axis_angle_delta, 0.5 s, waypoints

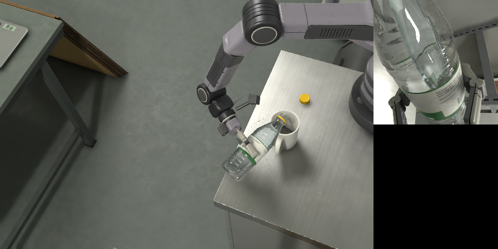R 391 -179 103, 33 90 -28, 17 23 96, 58. Camera 825 152 1230, -31 -40 -86, -64 76 -12

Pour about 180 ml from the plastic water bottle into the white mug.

position: 0.0 0.0 0.3; rotation: -0.02 -1.00 0.02 1.1; gripper: 5.3
